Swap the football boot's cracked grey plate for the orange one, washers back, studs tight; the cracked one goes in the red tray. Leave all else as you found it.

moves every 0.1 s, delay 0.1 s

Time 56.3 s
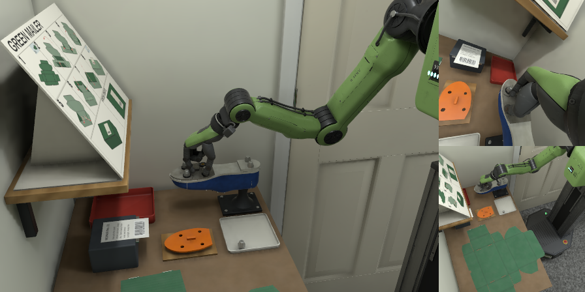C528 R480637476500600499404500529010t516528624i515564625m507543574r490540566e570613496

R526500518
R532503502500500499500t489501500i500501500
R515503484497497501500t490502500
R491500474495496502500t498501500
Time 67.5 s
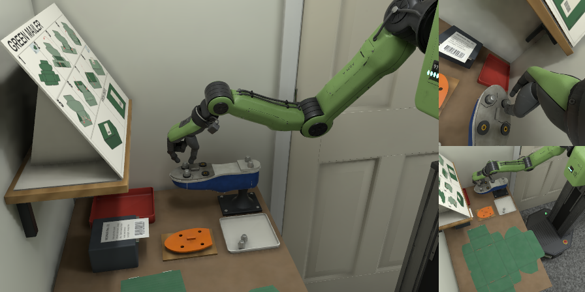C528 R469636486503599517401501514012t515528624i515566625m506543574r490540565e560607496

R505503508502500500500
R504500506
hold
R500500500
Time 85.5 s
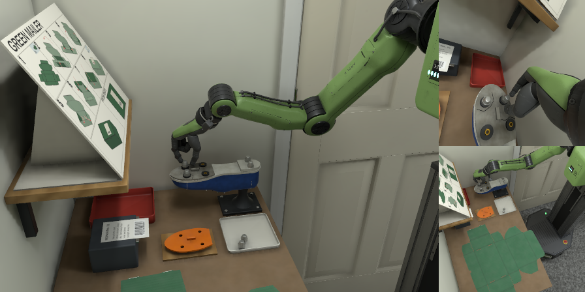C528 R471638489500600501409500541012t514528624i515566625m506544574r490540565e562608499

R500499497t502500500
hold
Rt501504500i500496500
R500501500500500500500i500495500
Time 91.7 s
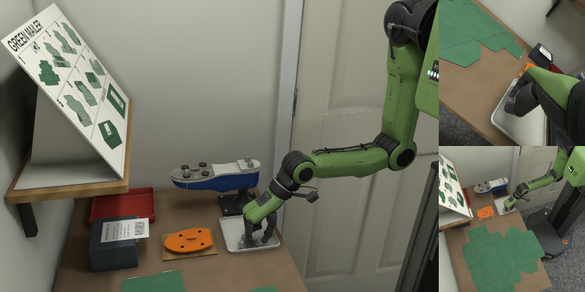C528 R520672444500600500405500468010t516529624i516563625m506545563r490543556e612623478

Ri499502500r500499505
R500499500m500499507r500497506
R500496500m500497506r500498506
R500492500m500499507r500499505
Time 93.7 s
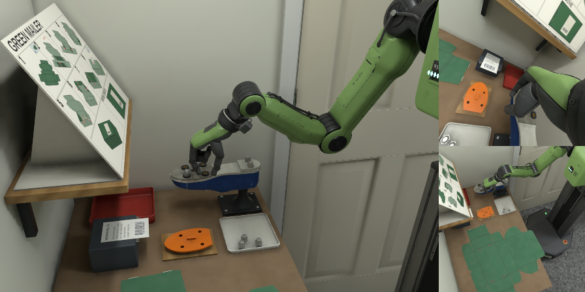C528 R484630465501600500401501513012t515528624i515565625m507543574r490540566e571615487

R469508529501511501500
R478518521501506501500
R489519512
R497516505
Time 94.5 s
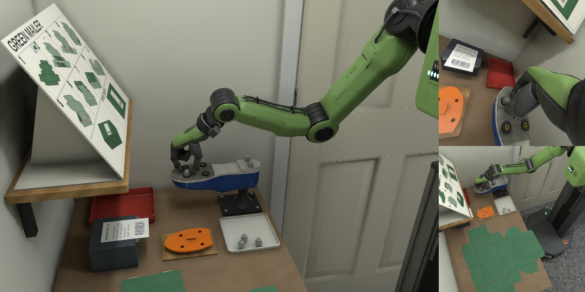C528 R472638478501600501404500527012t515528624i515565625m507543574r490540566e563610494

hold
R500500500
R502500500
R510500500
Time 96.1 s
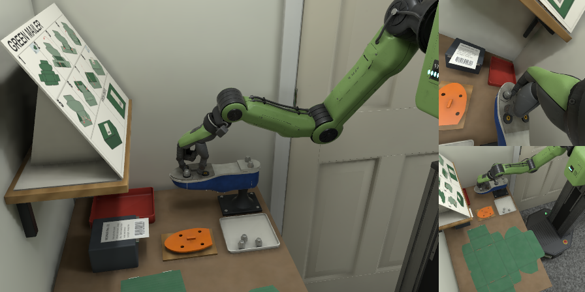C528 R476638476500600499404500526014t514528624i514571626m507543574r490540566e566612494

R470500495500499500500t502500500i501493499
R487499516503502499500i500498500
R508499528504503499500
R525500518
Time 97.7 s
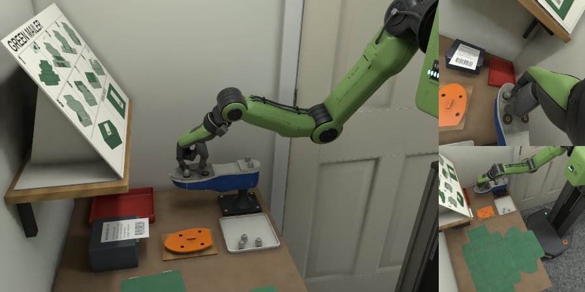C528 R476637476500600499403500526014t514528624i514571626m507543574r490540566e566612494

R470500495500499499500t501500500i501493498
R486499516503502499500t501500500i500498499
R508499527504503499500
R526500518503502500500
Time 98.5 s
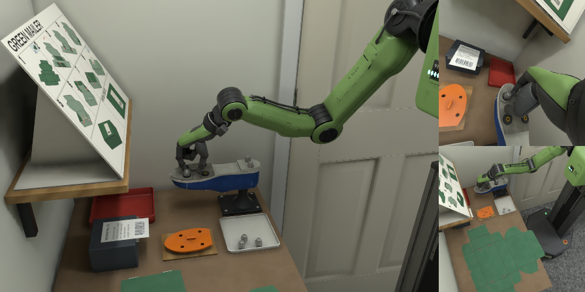C528 R475637476499600499404500526014t514528624i514570626m507543574r490540566e566611494

R471502496500499499500t501500500i501495500
R486499516503501499500i500499500
R509499527504503499500t501500500
R526500518
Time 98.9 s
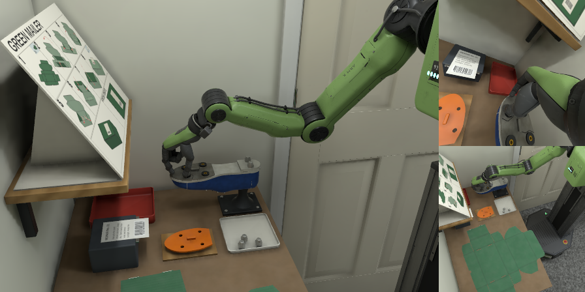C528 R467637476501600500404501526012t522527625i515565625m507543574r490540566e559608490

R532502503t489499500
R516502487498498501500t487501499
R493501475496496501500t497500500
R475501481
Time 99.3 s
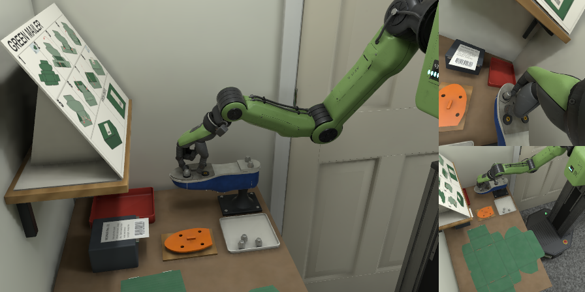C528 R475637476499600499403500526014t513528624i514570626m507543574r490540566e566611494

R470502496t502500501i501495500
R486500516503502500500
R509499527504504499500t501500500i500499500
R526499518
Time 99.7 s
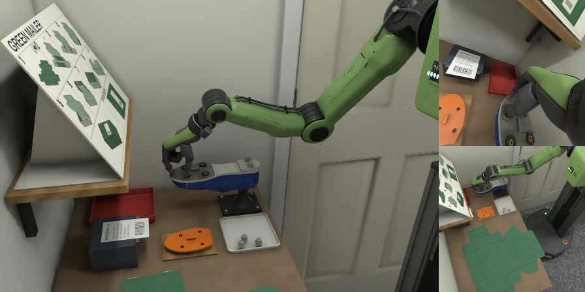C528 R467637476500600500404500526012t523527625i515565626m507543574r490540566e559608490

R533502503501500499500t489499500
R516502486498497501500t488501499i500501500
R493501475496496501500t497500500
R475501481
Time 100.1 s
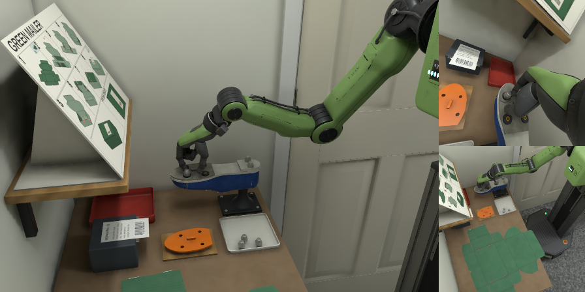C528 R475637476500600500403500526014t514528624i514570626m507543574r490540566e566611494

R470502496t501500500i501495499
R486500516503502500500
R508499527504504499500i500499500
R526499518
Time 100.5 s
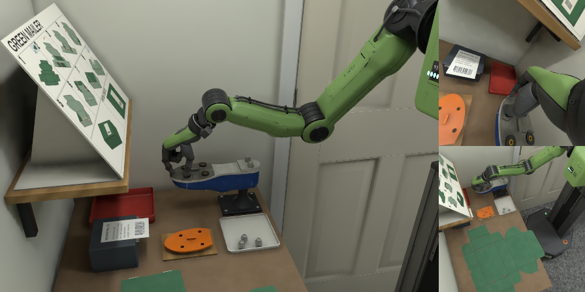C528 R467637476500600500404500526012t523527624i515566625m507543574r490540566e559608490

R532502503501500500500t490500500
R516502486497497501500t489501500
R493501475496496501500t497500500
R475501481t499500500
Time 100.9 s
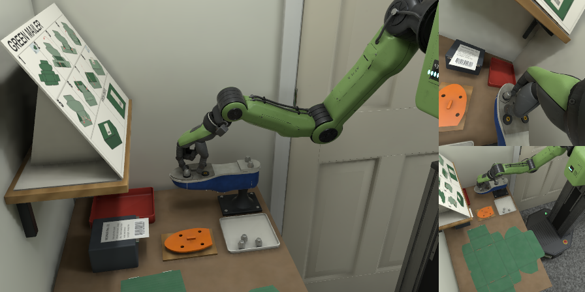C528 R475637476499600499403500526014t514528624i514570626m507543574r490540566e566611494

R470502496500500499500i501495499
R486499516503502499500t501500500
R507499528504503499500
R517499520
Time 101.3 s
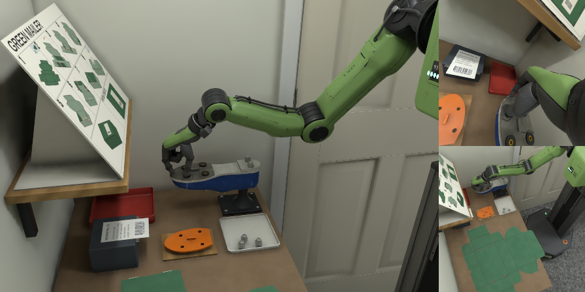C528 R467637476501600500404500526012t523527624i515565625m507543574r490540566e559608490

R517502508t490500500
R509503498500499500500t484500500
R500502490498498501500t492502499
R497500489t498500500
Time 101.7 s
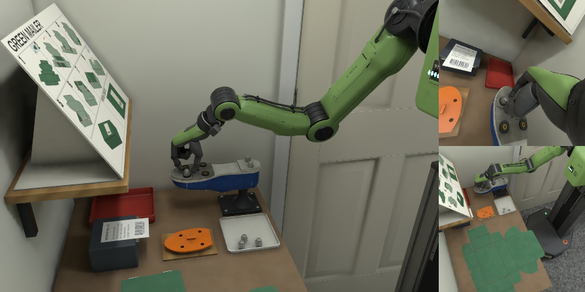C528 R472637478500600501404500527011t515528624i515565625m507543574r490540566e563610494

R499499493
R500499497500500500500
Rt501500500
hold
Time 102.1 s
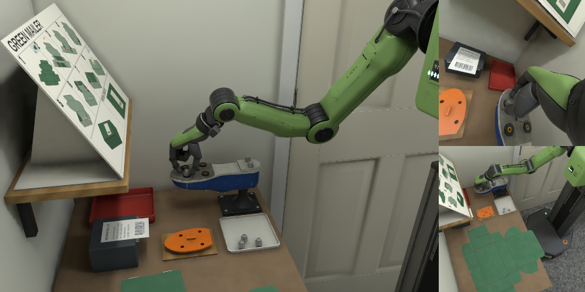C528 R472637476500600500403500526012t514527624i515565625m507543574r490540566e563610492

hold
R501500499500500500500
hold
R500500500
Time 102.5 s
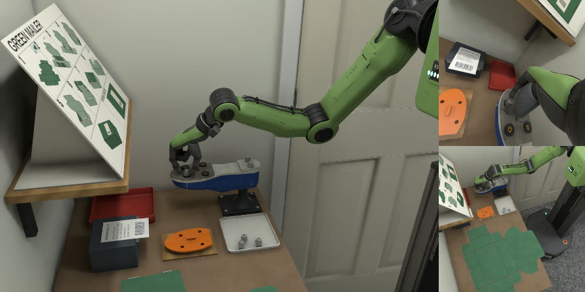C528 R472637476500600500403500526012t515527624i515565625m507543574r490540566e563610492

hold
R500500502
R503500508502501500500
R506501513502502499500
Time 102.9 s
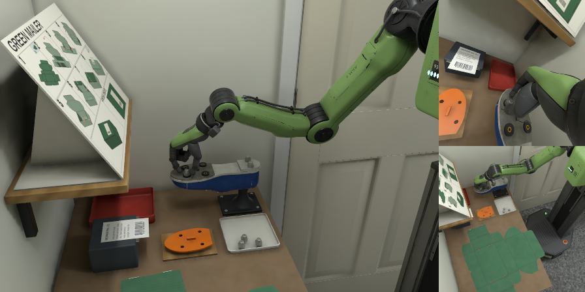C528 R472637476500600500403500526012t515527624i515565625m507543574r490540566e563610492

R513501508
R516500498500500500500
R505499483497497501500
R490500474496496501500
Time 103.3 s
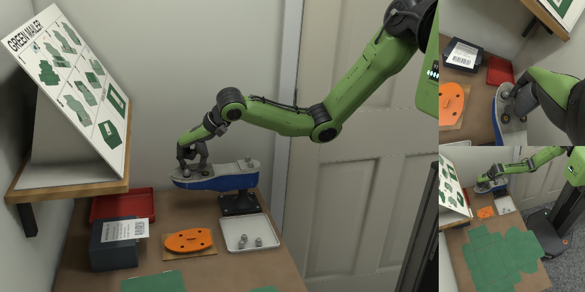C528 R477638478500600501404500527012t515527624i515566625m507543574r490540566e566611496

R474501481
R470501497500500499500i501493499
R485499516503502499500i500498500
R508499527504503499500
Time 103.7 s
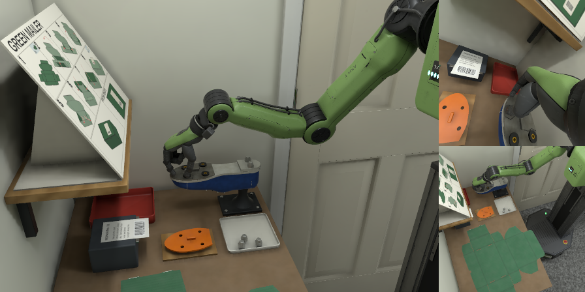C528 R467638473501600499403501525012t515527624i515565625m507543574r490540566e560609490

R526500519503503500500
R532503504501500500500t490501500
R515502486497497501500t490502500
R493501474495496501500t498501500
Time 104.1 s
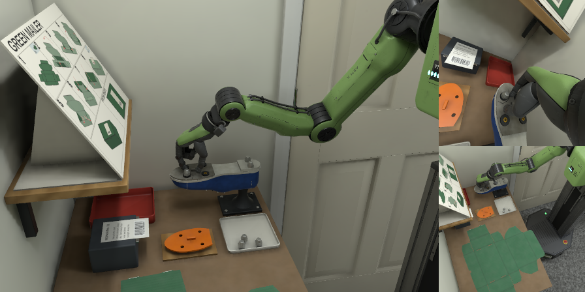C528 R476637478500600501404500527012t516527624i515565625m507543574r490540566e565611495

R474500480i501498500
R470500495500499499500i501494499
R486499516503502499500t501500500
R509500527504504499500i500500499
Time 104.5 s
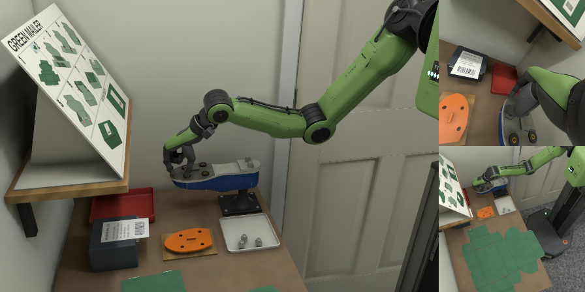C528 R467637473500600499403501525012t515528624i515565626m507543574r490540566e560609490

R526500518i500501500
R532503503501500500500t489499500
R516503487498497501500t488501500
R493500475496496501500t497500500
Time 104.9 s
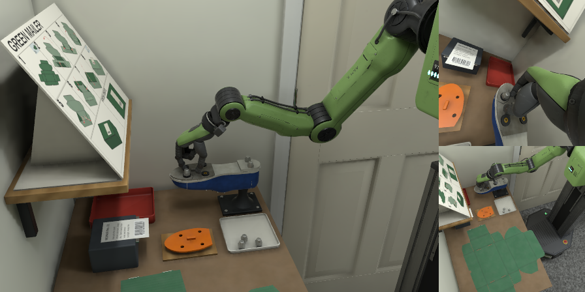C528 R476638478500600501404500527012t516528624i515567626m507543574r490540566e565611495

R475500481i501496499
R470500496500500499500t501500500i501493499
R486499516503502499500t501500500i500498500
R508499527504503499500
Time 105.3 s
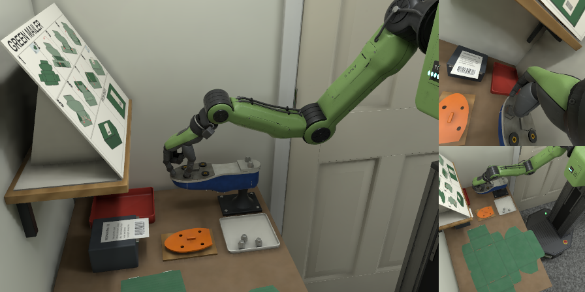C528 R467637474501600499403501525012t515527625i515566625m507543574r490540566e560609490

R526500519
R532503503501500500500t490500500
R516503486497498501500t489502500
R493500475496496501500t497500500
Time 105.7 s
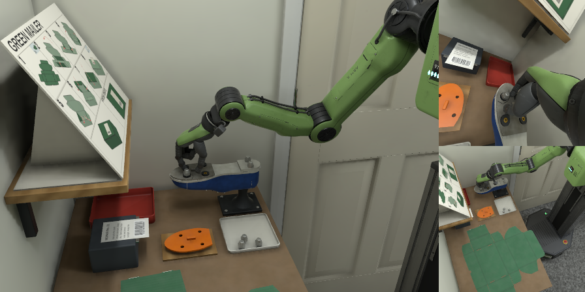C528 R476637478500600501404500527012t517528624i515567626m507543574r490540566e565611495

R475500481t499500500
R470500496500500500500i501493499
R487499516503502499500t501500500i500498500
R509499527504503499500
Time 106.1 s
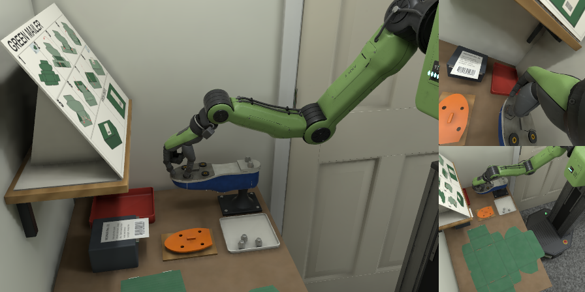C528 R467637474500600499403500525012t515527625i515565626m507543574r490540566e560609490

R526500518
R532503503t489500500
R516502487497498501500t489502499
R493500475495497501500t497501500
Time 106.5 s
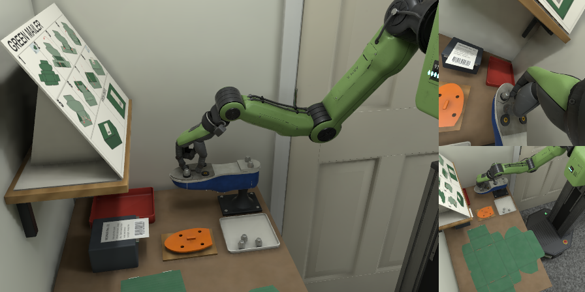C528 R476637478500600501404500527012t516528625i515566626m507543574r490540566e565611495

R474500480t499500500i501497499
R470500495500499500500t501500500i501494498
R486499516503501499500i500498499
R507500528505503499500
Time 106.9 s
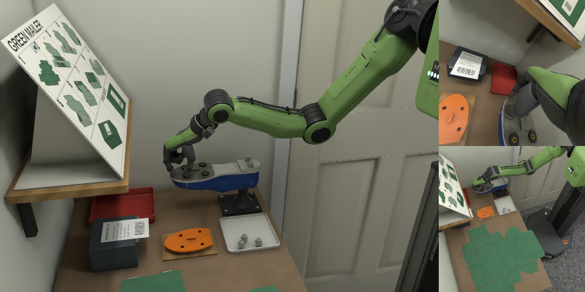C528 R467637473500600499403500525011t515528624i515565625m507543574r490540566e560609490

R517500521i500501501
R517502509t490500500
R509503499500499500500t486499501
R500502490498498500500t491502500
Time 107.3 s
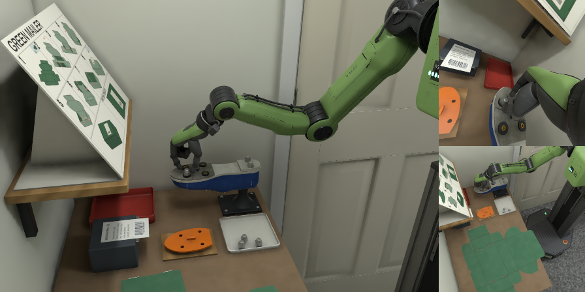C528 R472637479501600502404500528013t518527624i515566626m507543574r490540566e563609495

R497501488498499500500t497501500
hold
R500499497t502500500
hold
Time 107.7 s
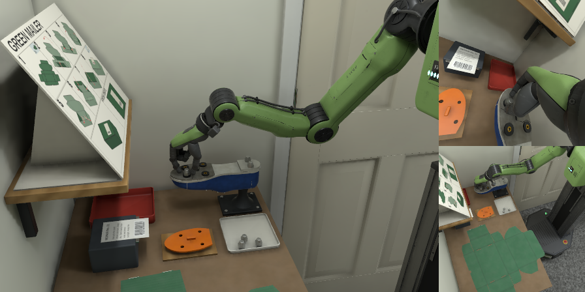C528 R472637476500600500404500527012t514528625i515566626m507543574r490540566e563610493

hold
hold
hold
hold
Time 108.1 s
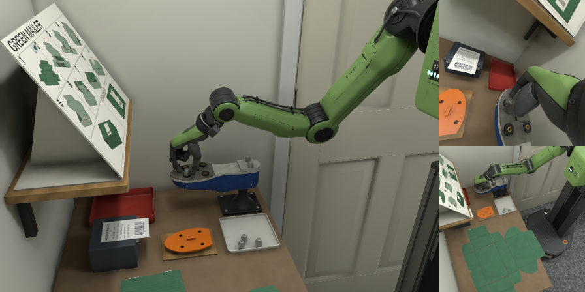C528 R472637476500600500404500526012t515528625i515566626m507543574r490540566e563610492

hold
R503500507502500500500
R507500513503501500500
R513500509
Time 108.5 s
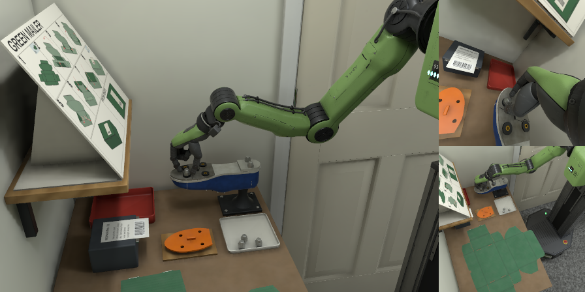C528 R472637478500600501404500526012t515528625i515566626m507543574r490540566e563610493

R516501498500500500500
R506500483497498500500
R490500474496497501500
R474500481i501496499
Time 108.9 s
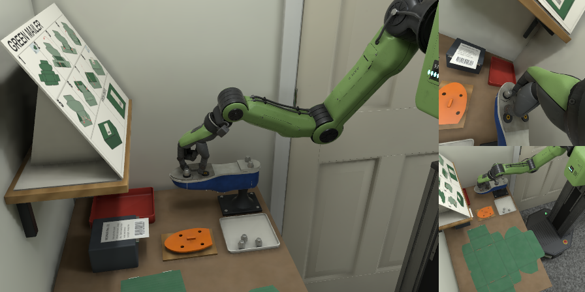C528 R476637476500600500403500526015t515528625i514573627m507543574r490540566e567612495

R470501497i502491498
R486499516503502499500i500497499
R508499527504503499500i499500500
R525499519t496501499
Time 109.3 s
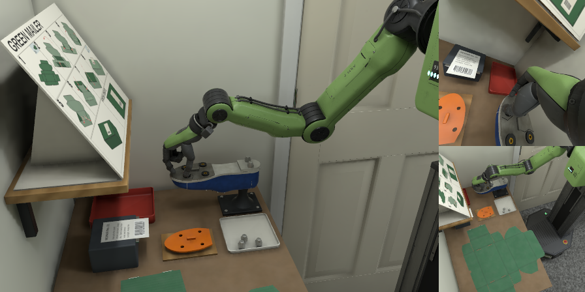C528 R468637476500600500403500526012t523527625i515565625m507543574r490540566e560609491

R532501504t489501500i500501500
R515503486497498500500t490502499
R492501474496496501500t497501500
R474500480t499500500
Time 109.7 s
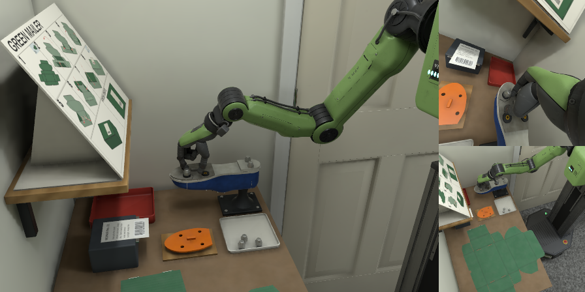C528 R476637477500600500403500526014t514528624i514570626m507543574r490540566e567612495

R470501495t501500500i501493499
R486499516503502499500t501500500i500497500
R508499527504504499500t501500500i500499500
R526499518
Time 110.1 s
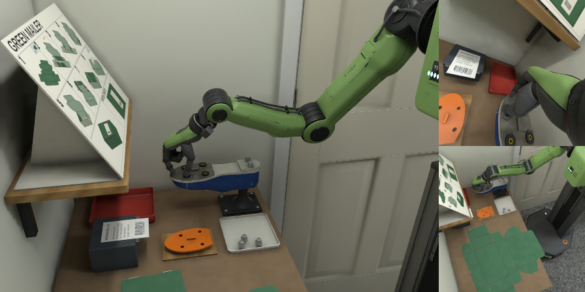C528 R468637476500600501403500526013t523526625i515565625m507543574r490540566e560608491

R532502504501500499500t489501500
R515503486498498500500t490502499
R493501474496496501500t498501500
R475500480
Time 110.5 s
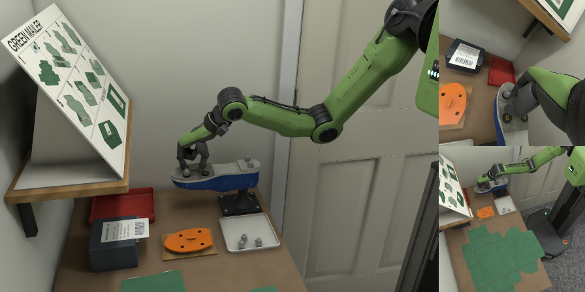C528 R476637477500600500403500526014t514528624i514571626m507543574r490540566e566612495

R470500495500500500500t501500500i501493499
R486499516503502499500i500498500
R508499528504503499500
R526500519
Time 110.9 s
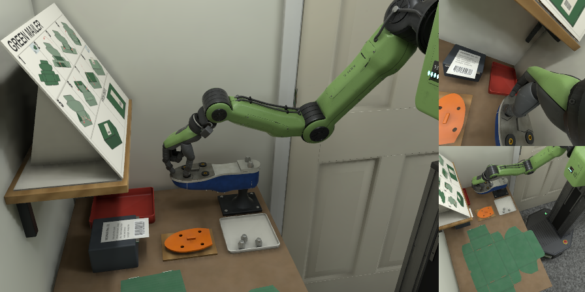C528 R468637476500600501403500526012t523527624i515566625m507543574r490540566e559608490

R533503503t489500501
R516503486497498501500t490502500
R493500475495496501500t498500500
R474500480497497501500
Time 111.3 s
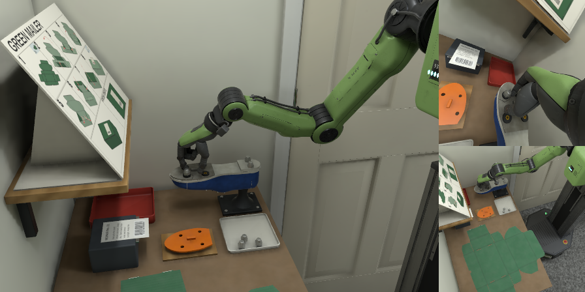C528 R476637477499600500404500526014t514528625i514571626m507543574r490540566e567612495

R470500495500499500500t501500500i501493499
R486499516503502499500
R508499527504504499500i500499500
R526500518
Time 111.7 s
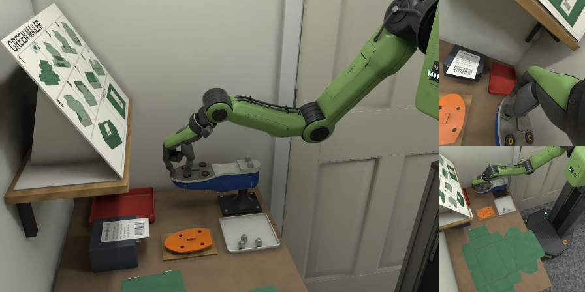C528 R468637476500600500404500526013t523526625i515565626m507543574r490540566e559608491

R532503503501500499500t489501500i500501500
R516503486498497500500t491502499
R493500475496496501500t498501500
R475500481
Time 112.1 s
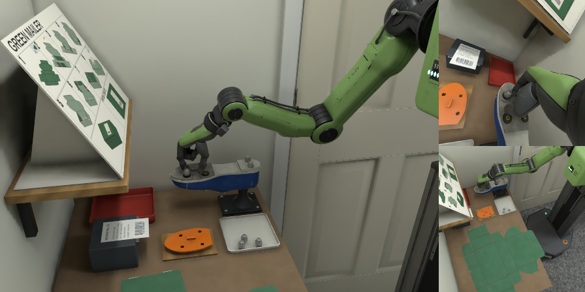C528 R476637476500600500403500526014t514528624i514572626m507543574r490540566e566612495

R470500496500500500500t501500500i501493499
R486499517503502499500
R507500528504503499500i500499500
R517500521
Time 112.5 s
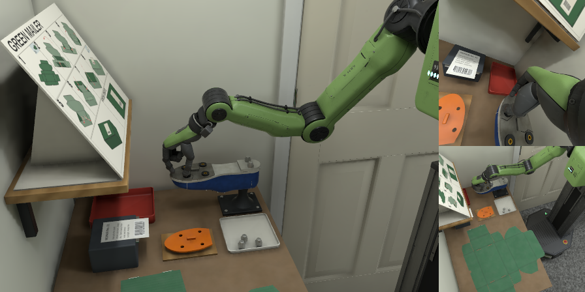C528 R467637476500600500403500526011t524528624i515565625m507543574r490540566e559608491

R517502509t489499500
R508505498499499500500t487502500
R500504488498498501500t495501500
R498502488t499501500
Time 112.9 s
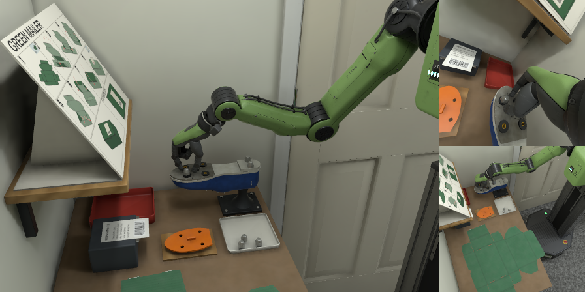C528 R472638479500600501404500527012t515527625i515566626m507543574r490540566e563610494

R499500494500499500500
R500500498
hold
Rt500505500i500495500
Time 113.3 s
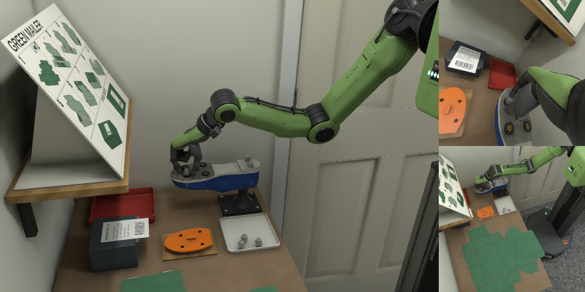C528 R472638476500600500403500525011t515528624i515566626m507543574r490540566e563610493

Ri500494500
Rt500505500i500494500
Rt500500499i501494500
Rt501503499i501496499
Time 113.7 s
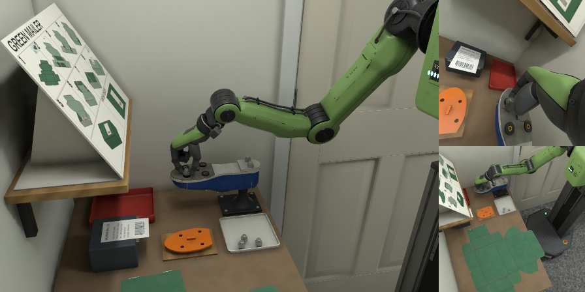C528 R472638476500600500403500525006t515531625i515561626m507543574r490540566e563610493

R500500501t501508498i501492497m500500499r500500499
Rt501513497i502489496m500500497r500500497
Rt501513496
Rt501513496i502489496m500500497r500500497
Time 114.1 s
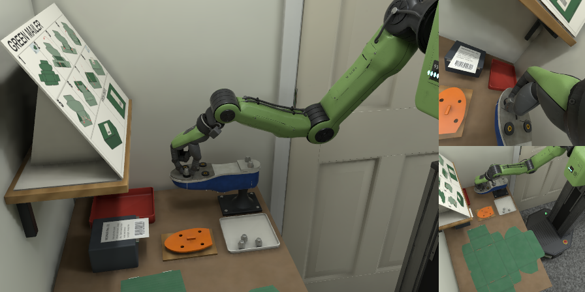C528 R472638476500600500403500525004t515532624i516559626m507543572r490540564e563610493

R500499500m500500497r500500497
R500498500500501500500m500500497
R500497500m500500497r500500497
hold
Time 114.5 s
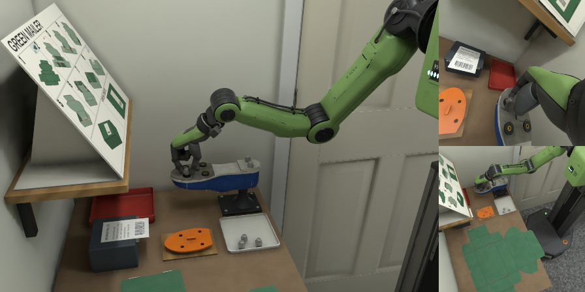C528 R472637476500600500403500526004t515533624i516559625m507543568r490540560e563610493

R500498500m500500497r500501497
hold
R500498499m500500497r500501498
R500496499
